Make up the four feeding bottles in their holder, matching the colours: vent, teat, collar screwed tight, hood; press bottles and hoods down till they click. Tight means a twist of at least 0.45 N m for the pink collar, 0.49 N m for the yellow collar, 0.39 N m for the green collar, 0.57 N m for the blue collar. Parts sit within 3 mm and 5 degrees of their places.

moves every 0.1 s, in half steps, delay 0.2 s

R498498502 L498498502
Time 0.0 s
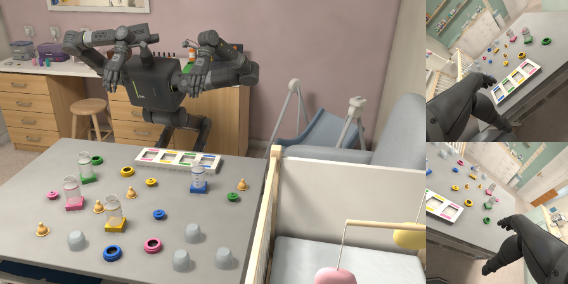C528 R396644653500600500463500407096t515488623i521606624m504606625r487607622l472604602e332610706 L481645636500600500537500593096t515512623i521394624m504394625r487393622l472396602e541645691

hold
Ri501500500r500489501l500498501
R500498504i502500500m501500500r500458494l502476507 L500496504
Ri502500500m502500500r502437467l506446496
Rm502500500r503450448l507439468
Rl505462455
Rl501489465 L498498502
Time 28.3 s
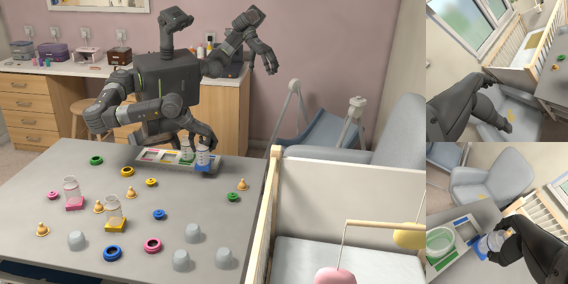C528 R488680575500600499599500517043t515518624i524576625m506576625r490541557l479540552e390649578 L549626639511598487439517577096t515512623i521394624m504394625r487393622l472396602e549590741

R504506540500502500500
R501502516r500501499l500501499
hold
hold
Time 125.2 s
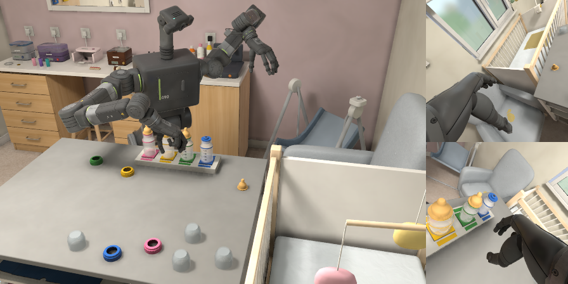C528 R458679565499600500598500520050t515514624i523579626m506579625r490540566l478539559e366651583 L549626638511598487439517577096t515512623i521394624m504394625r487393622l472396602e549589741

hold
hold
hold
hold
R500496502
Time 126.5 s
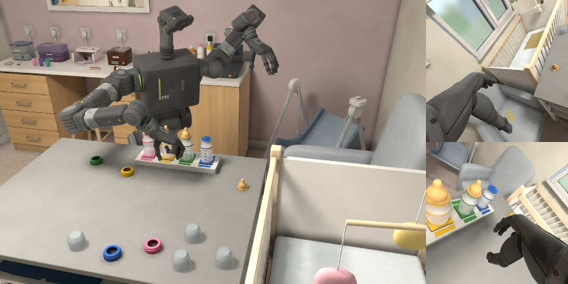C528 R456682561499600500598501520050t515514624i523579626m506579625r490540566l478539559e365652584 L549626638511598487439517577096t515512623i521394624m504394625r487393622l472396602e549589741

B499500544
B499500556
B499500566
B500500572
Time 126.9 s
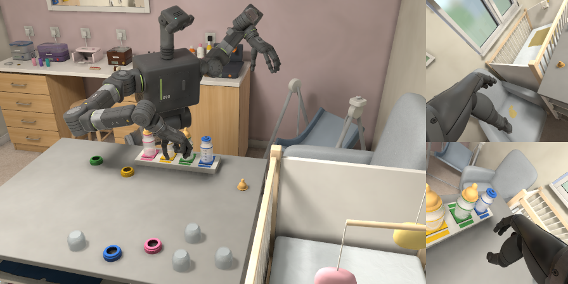C528 R466682562500600500596500527050t515514624i523579626m506579625r490540566l478539559e374652579 L553626646512598487434517573096t515512623i521394624m504394625r487393622l472396602e546589749

B500501575
B499501577
B499500574
B499500566
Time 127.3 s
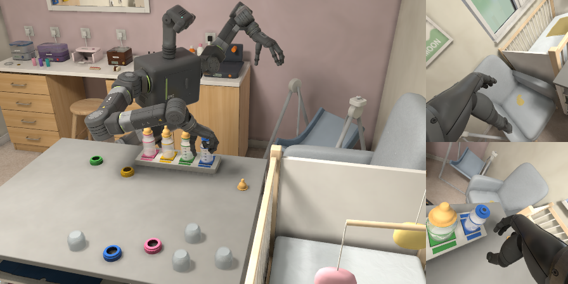C528 R492682571500600500589501546050t515514624i523579626m506579625r490540566l478539559e398652568 L560625670514598490421517558096t515512623i521394624m504394625r487393622l472396602e533589769

B500500557
B500500544
B500500531
B499500516
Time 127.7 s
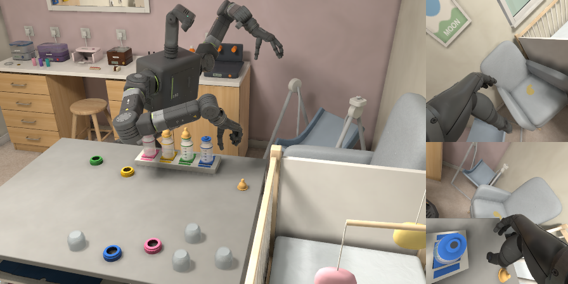C528 R515682584499600499578501562050t515514624i523579626m506579625r490540566l478539559e424652563 L563625695516598493411518542096t515512623i521394624m504394625r487393622l472396602e518590786

hold
hold
hold
hold
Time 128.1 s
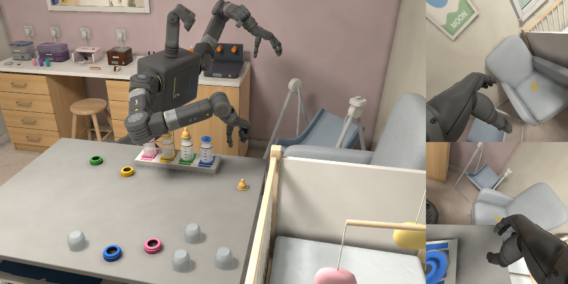C528 R522682588499600499575501567050t515514624i523579626m506579625r490540566l478539559e432652562 L563626702516598494408517536096t515512623i521394624m504394625r487393622l472396602e512590791

hold
hold
R498500496
R498502488
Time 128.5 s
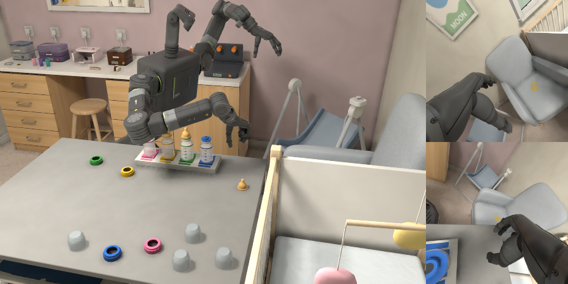C528 R522682588500600500575501566050t515514624i523579626m506579625r490540566l478539559e431652562 L563626702516598494408517536096t515512623i521394624m504394625r487393622l472396602e512589790

R501508470502496498500
R504516448502494498500
R507526426500492500500
R508530410498492500500
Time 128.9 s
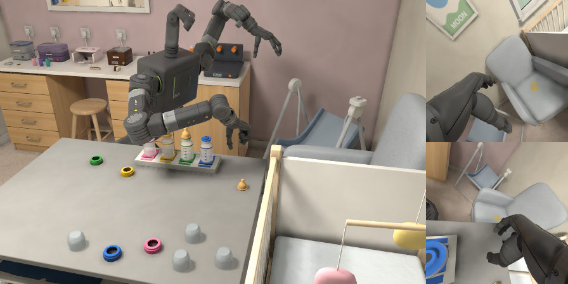C528 R522683584500600500574500568050t515514624i523579626m506579625r490540566l478539559e431653562 L563626702516598494409517536096t515512623i521394624m504394625r487393622l472396602e512589790

R510532404500492500500
R508534402500492500500
R508530410500490500500
R507524422498492500500
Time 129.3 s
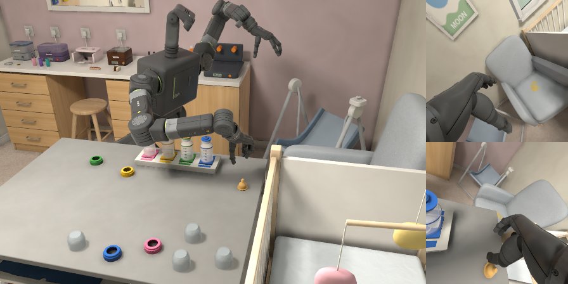C528 R524690566500600501570499572050t515514624i523579626m506579625r490540566l478539559e435655563 L563626702516598494409517536096t515512623i521394624m504394625r487393622l472396602e512589790

R504516446
R501510470498498500500
R498502488
hold
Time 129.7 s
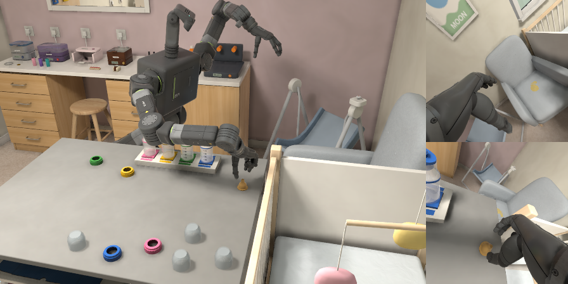C528 R525695552500600501567499575050t515514624i523579626m506579625r490540566l478539559e444655566 L563626701516598494408517536096t515512623i521394624m504394625r487393622l472396602e512589790

hold
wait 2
R500510500t500505500i500495500m500495500
R500524498498500500500
R500540500t500505500i500494500m500495500
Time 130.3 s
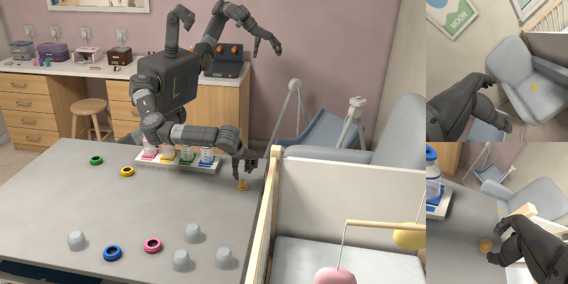C528 R525696551500600500566500575050t515514624i523579626m506579625r490540566l478539559e445655566 L563626702516598494409517536096t515512623i521394624m504394625r487393622l472396602e512589791

R500544500t500504500i500493500m500495500e502514502
R500542502t500504500i500494500m500495500e502512502
R500530500t500504500i500493500m500495500
R498516502t500505500i500493500m500495500
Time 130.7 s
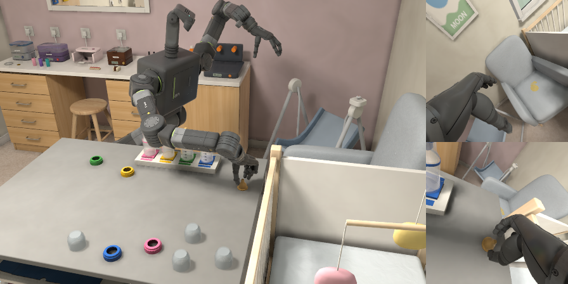C528 R526703551500600500566500575038t515520625i523572626m506573625r490540566l478539559e445658566 L563626702516598494408517536096t515512623i521394624m504394625r487393622l472396602e512589791

Rt500505500i500493500m500495500
Rt500505500i500493500m500495500
R498498500t500500499i500498499m500495500
Rt500503500i500496499m500499500
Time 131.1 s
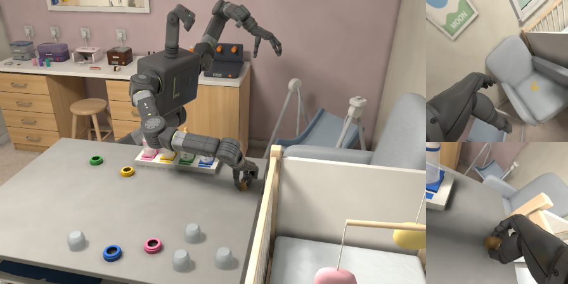C528 R526707550500600500566500575026t515524625i524564626m506566625r490540566l478539559e445659567 L563626702516598494408517536096t515512623i521394624m504394625r487393622l472396602e512590791

Rt501509498i499495498m500498498
R498494502t501514497i499493498m500497498r500500497l500500498
R498486504t502515497i499492498m500495498l501500497
R490464512t502514497r500500497
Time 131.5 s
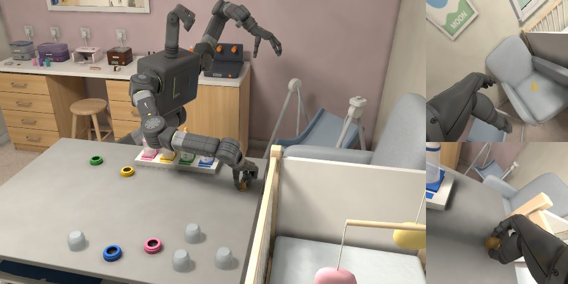C528 R526707550500600500566500575025t515523625i524562626m506564625r490540566l478539559e445659567 L563626702516598494408517536096t515512623i521394624m504394625r487393622l472396602e512590791

R479446523r500500497l501501498
R462428541l501501498
R450420556r500500497l500500498
R439414568r500501497l500500498e421472483
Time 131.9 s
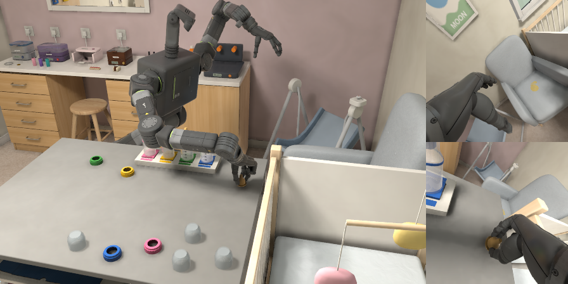C528 R524701553500600499566500575023t514525625i525562626m507564625r490540562l479540556e442658565 L563626702516598494408517536096t515512623i521394624m504394625r487393622l472396602e512590791

R437416574
R435418573r500501498l500501498
R435420575
R435426575
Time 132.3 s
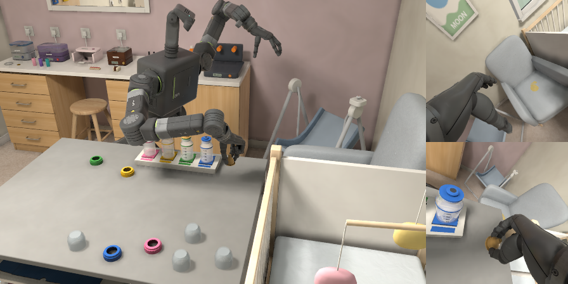C528 R513685565500600499566501575023t514525625i525562626m507564625r490541559l479540554e426653562 L563625702516598494409517536096t515512623i521394624m504394625r487393622l472396602e512589791

R435438575t503513497i498491497r500501499l500501498
R439464568
R445486562e448486506
R462504545r500501499
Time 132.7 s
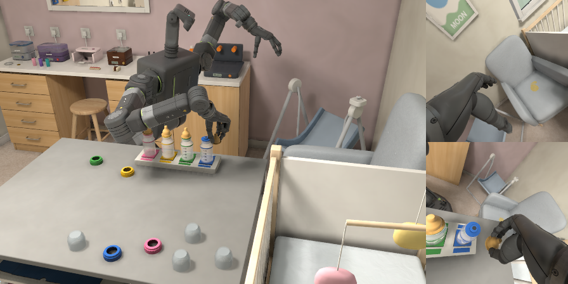C528 R500671580500600499566501575023t515525625i525562626m507564625r490541557l478541552e414649561 L563626702516598494408517536096t515512623i521394624m504394625r487393622l472396602e512589790

R479508525
R492506512
hold
hold
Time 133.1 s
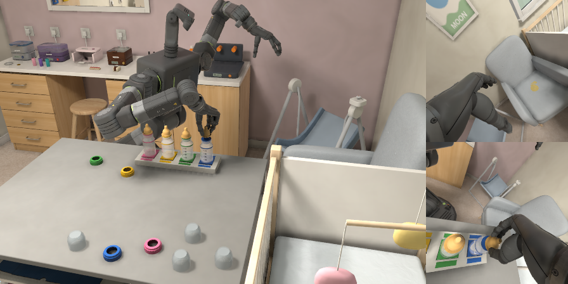C528 R491670589500600499566501575023t515525625i524562626m507564625r490542556l478542551e406647562 L563625702516598494409518536096t515512623i521394624m504394625r487393622l472396602e512589790

hold
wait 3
R500500500500502500500
hold
R500500500
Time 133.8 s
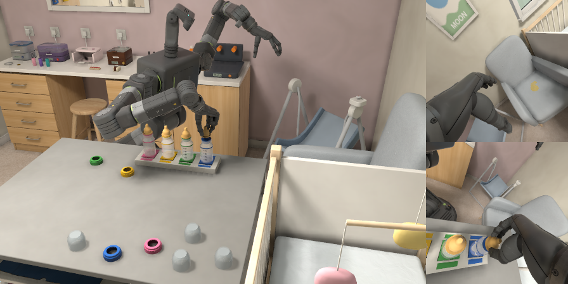C528 R491671590500600500566500575023t515525625i524562626m507564625r490542556l478542551e405647563 L563625702516598494409518536096t515512623i521394624m504394625r487393622l472396602e512589791

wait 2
R502504502
R502508504
R502514504
R500514502
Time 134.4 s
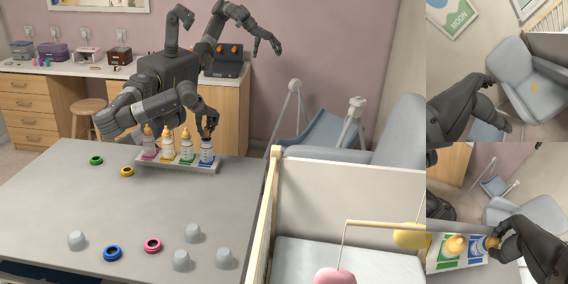C528 R491671590500600500567500574023t515525625i524562626m507564625r490542556l478542551e405647563 L563625702516598494409518536096t515512623i521394624m504394625r487393622l472396602e512589791

R500512502
R500506502
hold
R500500500
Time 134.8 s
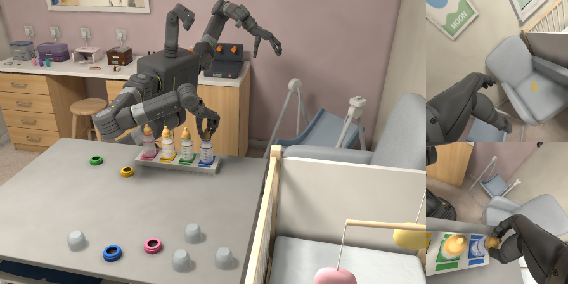C528 R491674590500600500567500574023t515525625i524562626m507564625r490542556l478542551e405648563 L563625702516598494409517536096t515512623i521394624m504394625r487393622l472396602e512589791

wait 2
Rt501507499i499496499m500498499
R500498500t501500500i500499500m500499500
Rt500499500i500501500m500501500
Rt500499500i500502500m500502500
Rt500498500i500502500m500503500
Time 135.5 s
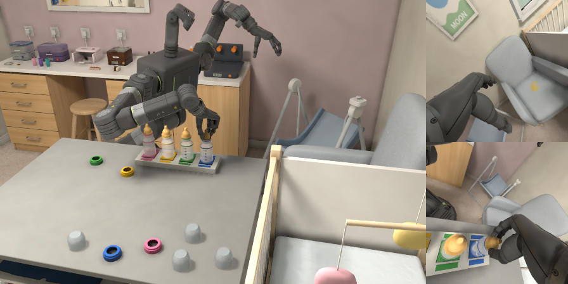C528 R492674590500600500567500574025t515523625i525563626m507564625r490542556l478542551e405648563 L563625702516598494409518536096t515512623i521394624m504394625r487393622l472396602e512589791

R500496500t500498500i500503500m500503500
R500492500t500493500i500511500m500508500r500500503l500499503
R500482500t500489499i499516499m500513500r500499504
R496460496502502500500t500485499i499518499m500517500r500497504l501498506
R492440488502506500500t500484500i499517499m500517500r500498505l501499503
